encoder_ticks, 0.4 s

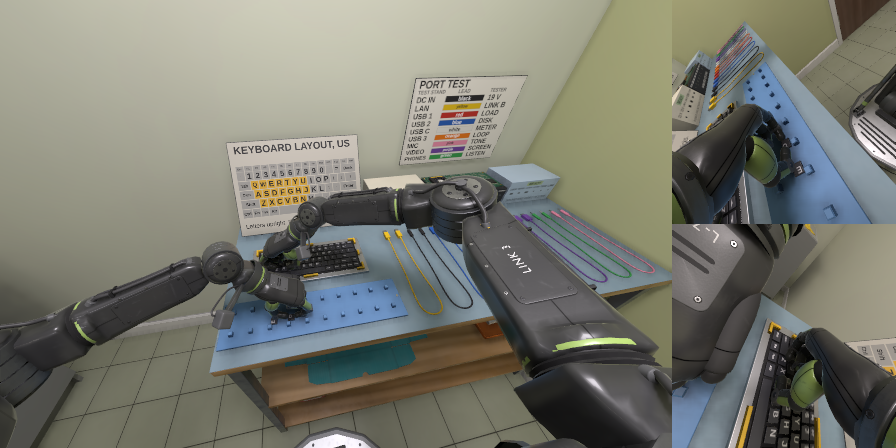R joints 92 14 -111 73 116 -36 -32, 536 49 7, 3 -1 -100, 22 98 0, 15, tips 17 26 106, 17 68 107, 7 44 74, -10 41 66, -22 39 60. L joints 66 37 -78 106 90 -60 -33, 393 31 -3, -1 0 -100, 9 100 0, 4, tips 18 -33 106, 18 -59 108, 7 -45 63, -11 -42 56, -22 -42 51. Torso joints 361. Base. Camera 107 -17 514, 75 -16 -64, -20 -98 0
3097,2209,780,2883,3366,1637,1689,15,17,26,106,17,68,107,7,44,74,-10,41,66,-22,39,60,2795,2470,1160,3256,3074,1363,1669,4,18,-33,106,18,-59,108,7,-45,63,-11,-42,56,-22,-42,51,361,0,0,2048

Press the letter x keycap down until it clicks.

3079,2199,806,2852,3392,1600,1614,14,17,26,106,17,68,107,7,44,74,-10,40,65,-21,39,59,2793,2470,1159,3255,3073,1365,1667,0,18,-38,104,19,-52,105,7,-45,63,-11,-43,56,-21,-42,51,362,0,0,2048
